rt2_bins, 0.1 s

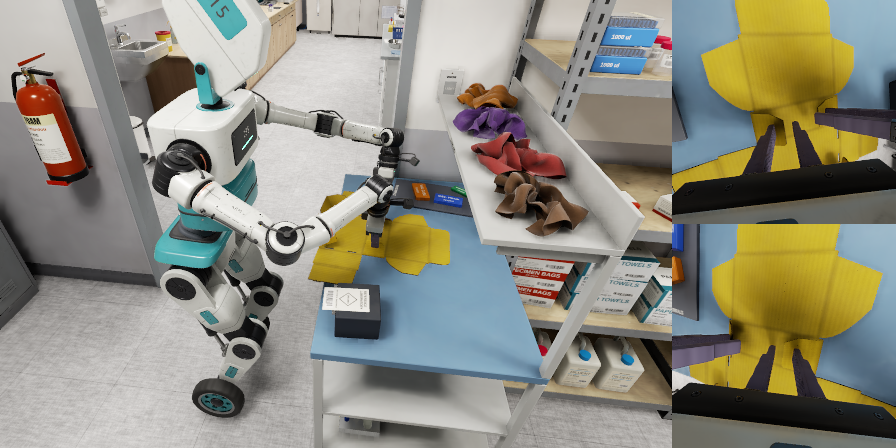R 542 -12 848, 4 37 -93, -9 -93 -37, 32. L 553 94 869, -3 -33 -94, -9 -94 33, 32. Base. Camera 521 -1021 1621, -9 81 -58, 99 12 2

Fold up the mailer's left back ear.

0 128 128 128 128 128 128 191 128 125 121 126 128 128 192 128 128 128
